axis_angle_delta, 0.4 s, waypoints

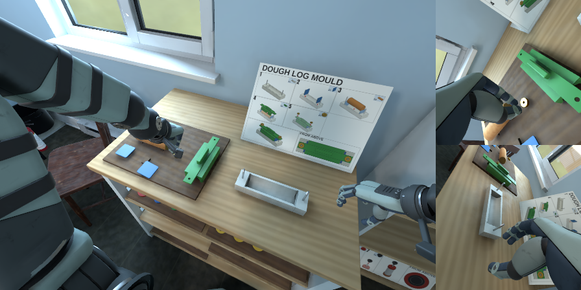R 438 -177 958, 0 1 -100, 53 85 1, 44, tips 12 11 104, 20 67 105, 5 67 105, -9 34 56. L 436 321 952, -4 15 -99, -100 -3 4, 0, tips 13 -31 105, 14 -45 106, 5 -37 62, -9 -33 55. Base. Head 24 47. Camera 126 33 1400, 62 28 -73, 41 -91 0

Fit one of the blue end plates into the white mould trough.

right position: 0.0 0.0 0.0; thumb: 0.0 0.0 0.0; index: 0.0 0.0 0.0; middle: 0.0 0.0 0.0; ring: 0.0 0.1 0.0
left position: -0.5 1.0 -0.7; rotation: 0.99 -0.05 -0.09 5.4; gripper: 1.4; thumb: 0.0 1.1 0.0; index: -0.2 -1.4 -0.1; middle: 0.0 0.0 0.0; ring: 0.0 0.0 0.0
base: 0.0 0.0 0.0
